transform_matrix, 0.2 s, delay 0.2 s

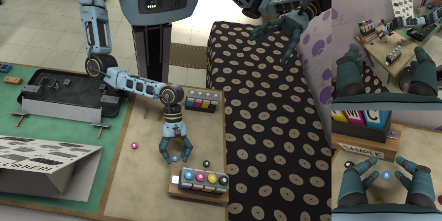R 630 -99 54, 74 -13 -66, -17 -98 0, 38, tips 19 -27 131, 19 26 131, -19 27 131, -19 -27 131. L 421 279 290, 32 -85 -41, -94 -35 1, 112, tips 19 66 131, 19 -66 131, -19 -66 131, -19 66 131. Base. Camera 785 -204 679, -48 17 -86, 29 96 3
right matrix: 0.648 -0.175 0.741 0.630 -0.115 -0.985 -0.131 -0.099 0.753 0.000 -0.658 0.054; gripper: 0.038; thumb: 0.019 -0.027 0.131; index: 0.019 0.026 0.131; middle: -0.019 0.027 0.131; ring: -0.019 -0.027 0.131
left matrix: 0.155 -0.936 0.316 0.421 -0.384 -0.352 -0.854 0.279 0.910 0.011 -0.414 0.290; gripper: 0.112; thumb: 0.019 0.066 0.131; index: 0.019 -0.066 0.131; middle: -0.019 -0.066 0.131; ring: -0.019 0.066 0.131
base: 0.000 0.000 0.000

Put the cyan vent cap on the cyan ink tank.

right matrix: 0.648 -0.175 0.741 0.630 -0.115 -0.985 -0.131 -0.098 0.753 0.000 -0.659 0.032; gripper: 0.029; thumb: 0.019 -0.024 0.130; index: 0.019 0.022 0.130; middle: -0.019 0.022 0.131; ring: -0.019 -0.022 0.131
left matrix: 0.154 -0.936 0.317 0.421 -0.384 -0.352 -0.853 0.279 0.910 0.009 -0.414 0.291
